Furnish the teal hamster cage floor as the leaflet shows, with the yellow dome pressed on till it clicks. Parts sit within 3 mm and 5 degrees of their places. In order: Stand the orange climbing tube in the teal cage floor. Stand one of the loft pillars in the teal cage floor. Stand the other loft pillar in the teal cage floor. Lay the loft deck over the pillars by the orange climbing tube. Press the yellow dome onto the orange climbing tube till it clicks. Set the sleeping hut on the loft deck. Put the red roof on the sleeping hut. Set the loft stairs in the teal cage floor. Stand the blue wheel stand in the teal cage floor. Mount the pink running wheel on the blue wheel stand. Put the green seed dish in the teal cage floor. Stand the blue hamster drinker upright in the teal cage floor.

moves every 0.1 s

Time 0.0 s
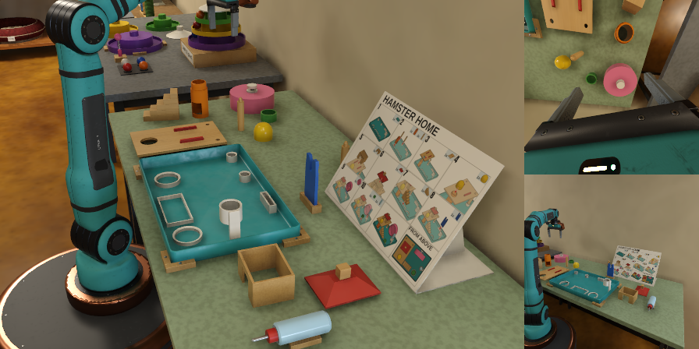C529 R466615690500600500436500577110

R499499499
B496499500
B485497500
R499498498 B471494500
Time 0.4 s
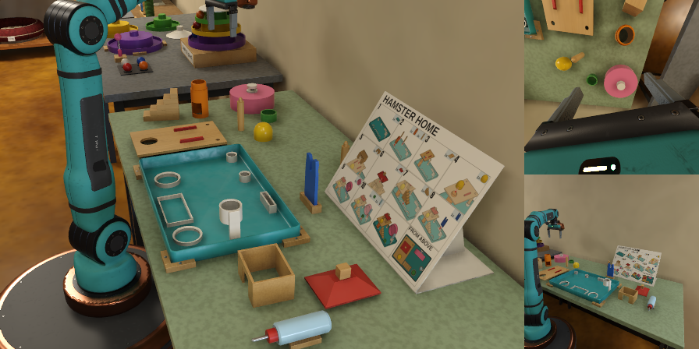C529 R464615688500600499436500577110

B456491500
B446489500
B439488500
B437487500
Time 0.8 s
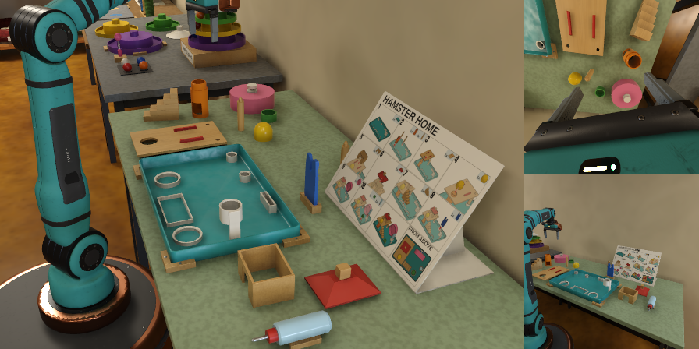C529 R450615670500600499436500577110

B438487500
B444489500
B453491500
B466493500
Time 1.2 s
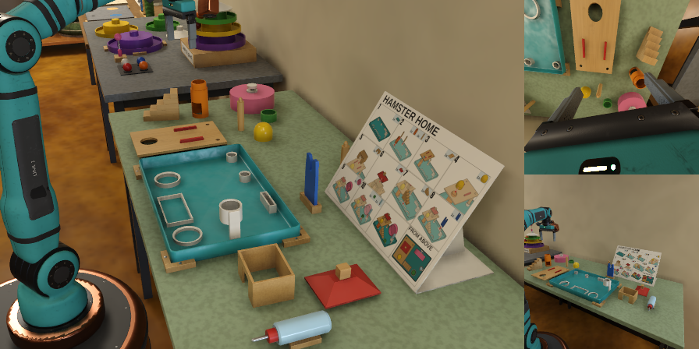C529 R436615653500600500436500577110

B482496500
hold
hold
hold
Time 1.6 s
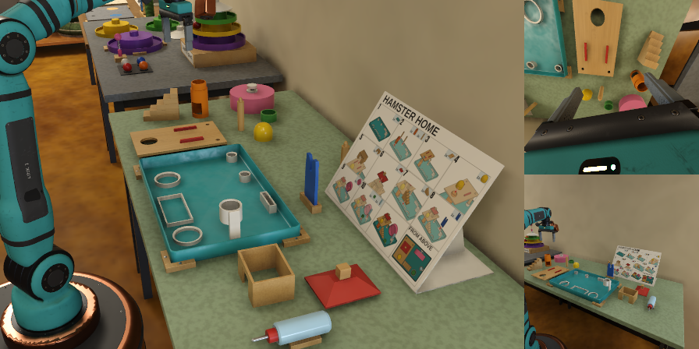C529 R435615651500600499436500577110

hold
hold
hold
R500500500500500500497
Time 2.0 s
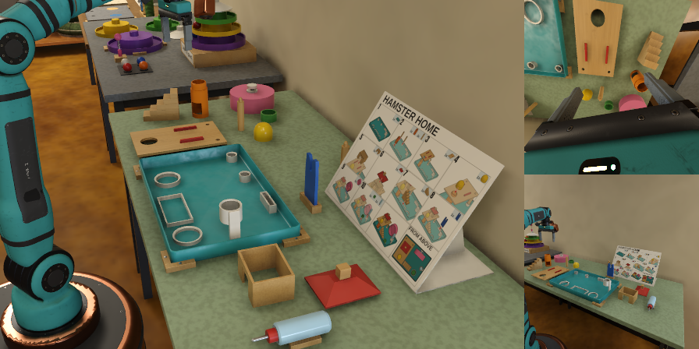C529 R435615651500600499436500577110

R500506506502500498500
R501515514503500496495
R503527525506499494500
R504537534507499492494
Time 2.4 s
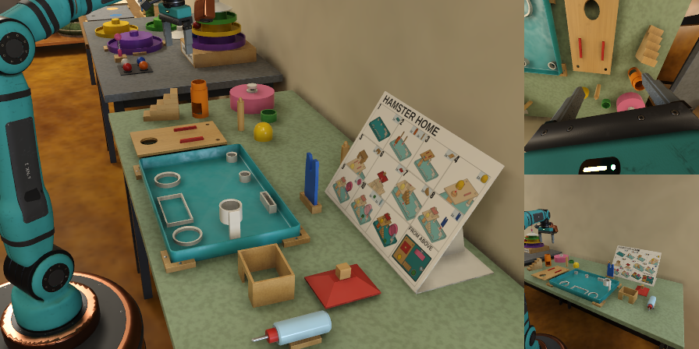C529 R435620656504600503436500576096

R506544541509499490500
R506547544510499489494
R506549546510499488500
R506548546510499488496
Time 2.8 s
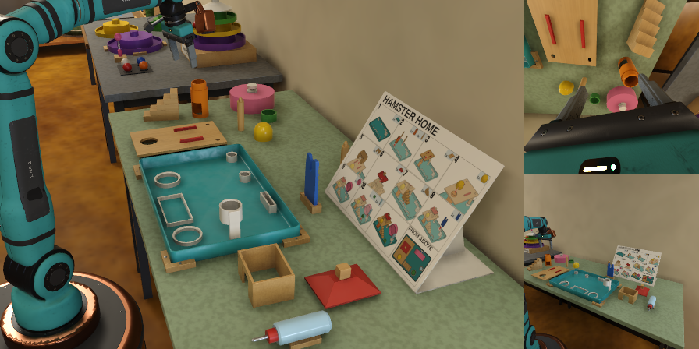C529 R437636670516598513435500576086

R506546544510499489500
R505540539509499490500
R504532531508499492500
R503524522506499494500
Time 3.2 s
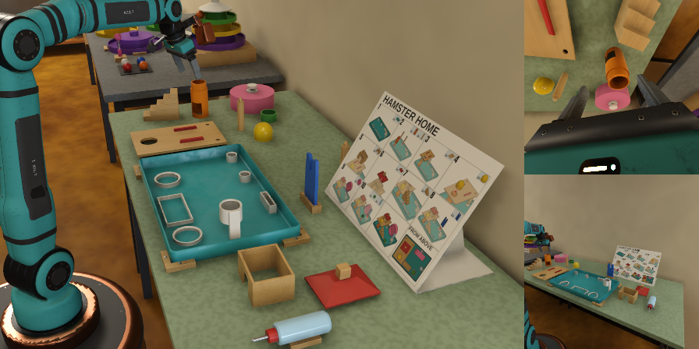C529 R439649683525594522434500575086

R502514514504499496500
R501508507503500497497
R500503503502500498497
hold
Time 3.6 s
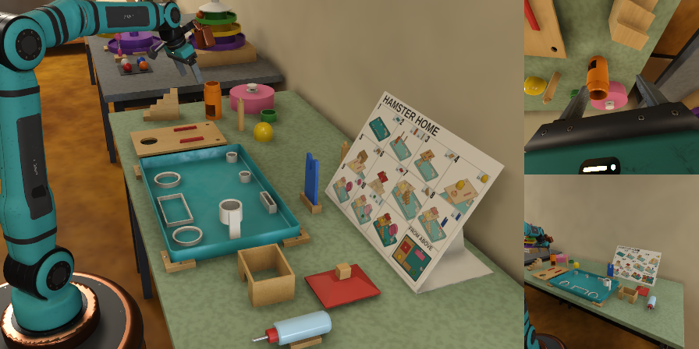C529 R439652686528593525434500575083

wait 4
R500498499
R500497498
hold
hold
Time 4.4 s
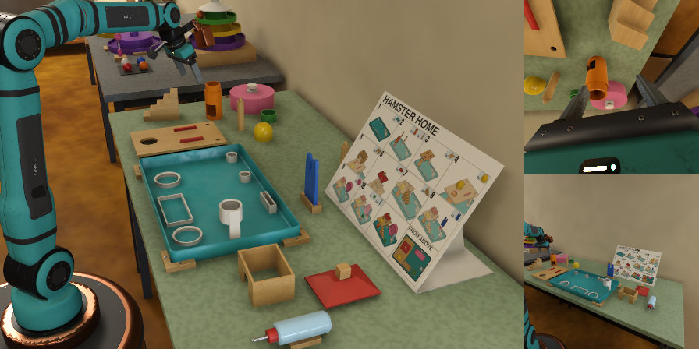C529 R439652686528593525434500575083

hold
hold
R507498496
R515498493500501500500
R524498490
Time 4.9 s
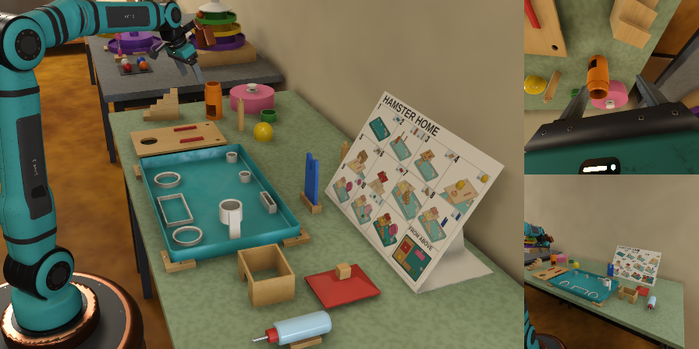C529 R441652685528593525434500575083

R528499489500502500500
R526499489
R521499491
R514499494500501500500
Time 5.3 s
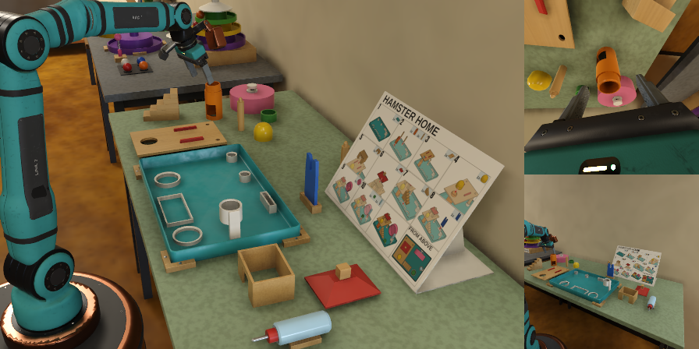C529 R449652682529593525435500576083

R508499496
R504499498
hold
hold
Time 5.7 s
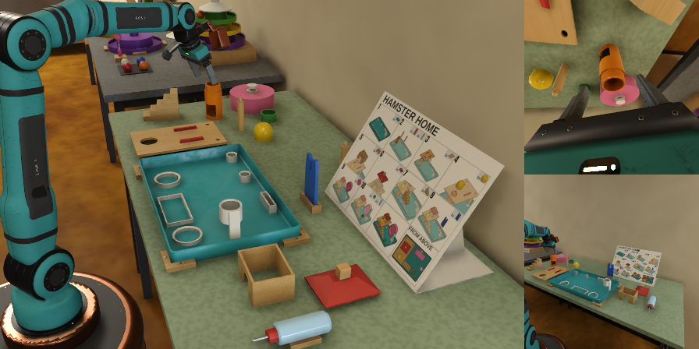C529 R452652681529593524435500576083

hold
hold
R502506501
R505515503
R508526506
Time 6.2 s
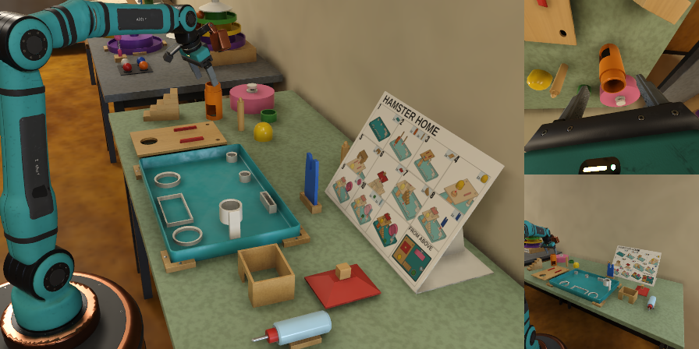C529 R453655682529593524435500576083

R511533508
R511535509
R511533508
R509528506
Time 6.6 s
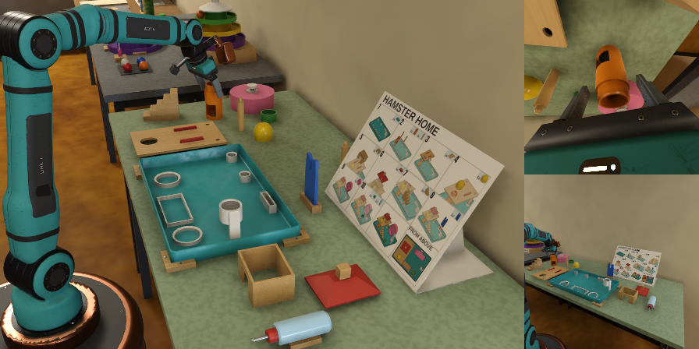C529 R456666685529593524435500576083

R506521504
R504513503
R502507502
R501503500
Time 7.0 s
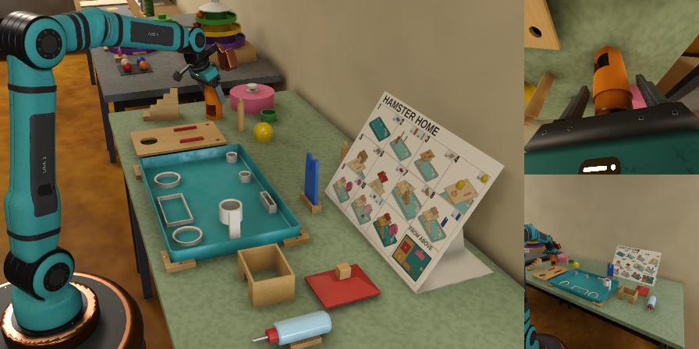C529 R458671687529593524435500576083

hold
hold
R500498499500500500462
hold
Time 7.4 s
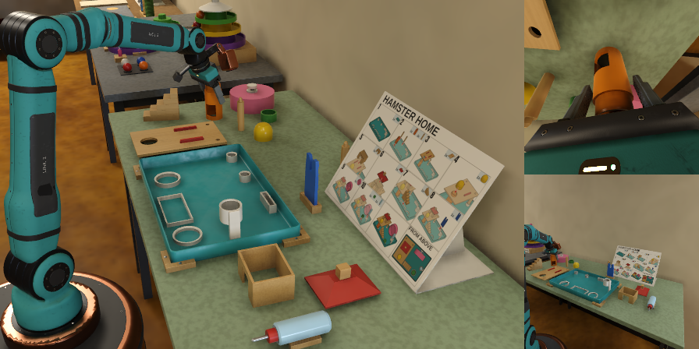C529 R458671687529593524435500576062

hold
hold
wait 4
R499488496500499500500
R498478490
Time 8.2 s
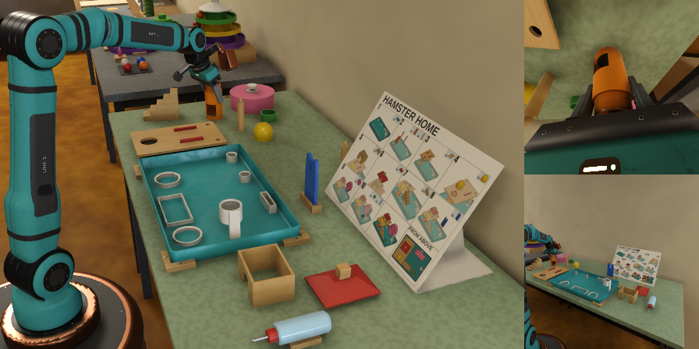C529 R458670686529593524435500576057

R494470474500496500500
R490470456500493501500
R487475440499490501500
R486481432499488501500
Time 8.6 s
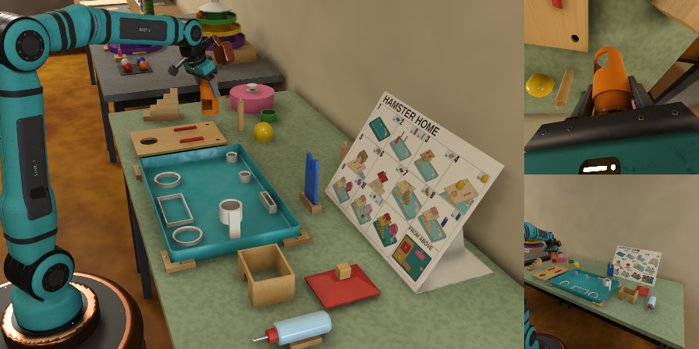C529 R455661673526593526429500571057

R485487429499488501500
R485491428499488501500
R484493427499488501500
R484495427499488500500
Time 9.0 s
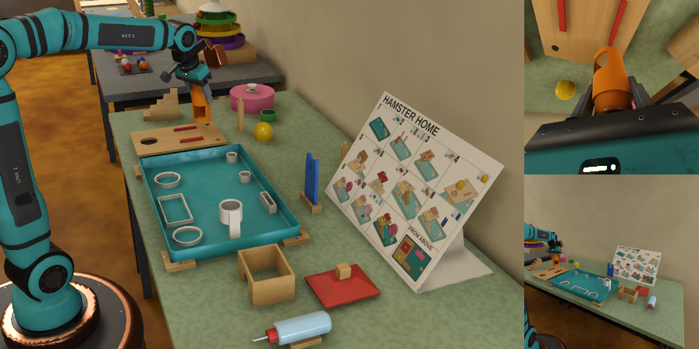C529 R451658650521593529420500560057

R484495427499487500500
R484495427499488500500
R484495427499488500500
R484495427499488500500
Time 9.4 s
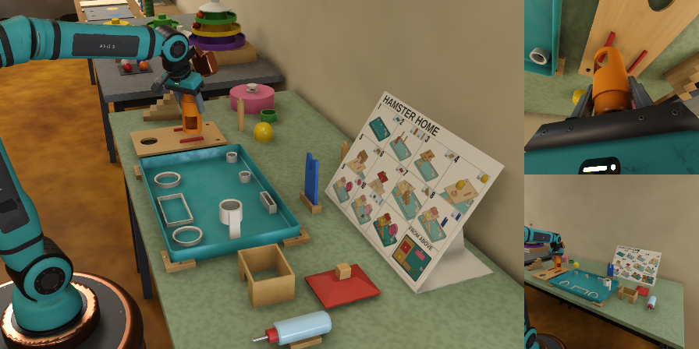C529 R446657626517593531413500549057

R484495428500487500500
R484495428500487500500
R484496427500488500500
R485496427500488500500
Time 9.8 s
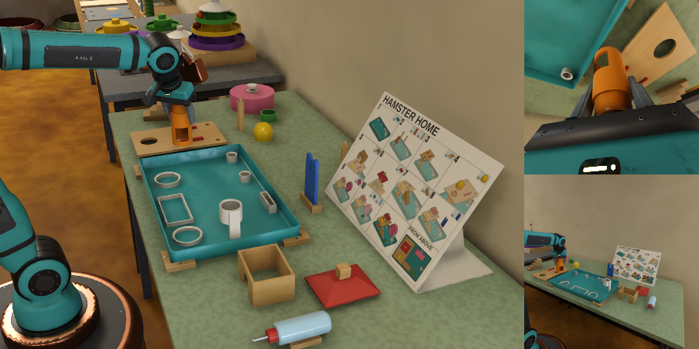C529 R441656603512593534407499536057

R485498427500488500500
R485501428500488500500
R485507432500488499500
R486513439500490499500
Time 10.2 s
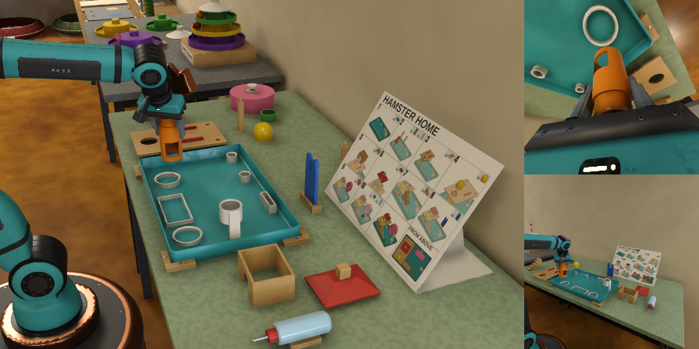C529 R437657580508593537403500522057

R490519455499493500500
R494522472499496500500
R498519487
R500513495
